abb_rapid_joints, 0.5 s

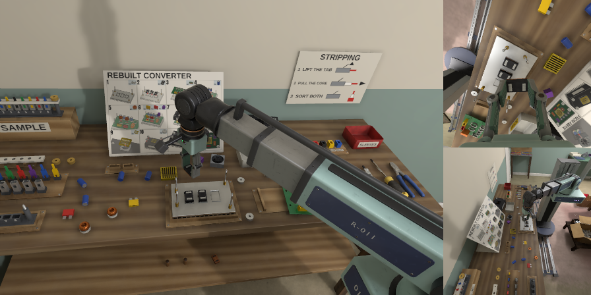R joints 48 95 100 78 0 -95 103, 480 -471 138, 1 0 -100, 49 -87 1, 39. Torso joints 660. Base. Camera 543 154 753, -18 -74 -64, -98 16 9
MoveAbsJ [47.8,94.9,100.1,78.3,0.3,-94.5,102.7], vmax, fine, tool0;
g_MoveTo 38.6;
Set_torso [660.2];
Set_base [0.0,0.0,0.0];

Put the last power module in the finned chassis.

MoveAbsJ [52.0,89.2,64.6,43.3,0.1,-89.1,127.8], vmax, fine, tool0;
g_MoveTo 0.4;
Set_base [-0.1,0.0,0.0];
